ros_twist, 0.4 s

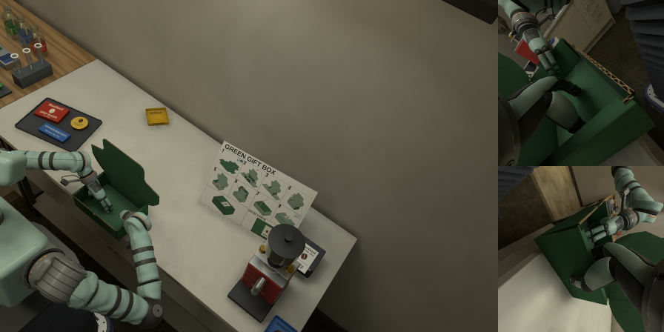R 407 -116 903, 43 0 -90, 1 100 0, 13, tips 15 28 103, 19 54 104, 4 53 104. L 388 45 873, 0 -3 -100, -1 100 -3, 81, tips 13 7 103, 18 -89 104, 4 -88 105. Base. Camera -137 -732 2316, 59 24 -77, 57 -80 19

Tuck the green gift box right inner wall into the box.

right_twist: {linear: {x: 0.001, y: -0.001, z: 0.000}, angular: {x: 0.00, y: 0.00, z: 0.00}}
right_gripper: {position: 0.000}
right_thumb: {thumb_x: 0.003, thumb_y: 0.014, thumb_z: -0.009}
right_index: {index_x: -0.002, index_y: -0.008, index_z: -0.003}
right_middle: {middle_x: 0.001, middle_y: -0.010, middle_z: 0.000}
left_twist: {linear: {x: 0.001, y: -0.002, z: 0.000}, angular: {x: 0.01, y: 0.00, z: 0.00}}
left_gripper: {position: 0.080}
left_thumb: {thumb_x: 0.000, thumb_y: 0.000, thumb_z: 0.000}
left_index: {index_x: 0.000, index_y: 0.000, index_z: 0.000}
left_middle: {middle_x: -0.003, middle_y: -0.006, middle_z: 0.001}
cmd_vel: {linear: {x: 0.000, y: 0.000}, angular: {z: 0.000}}
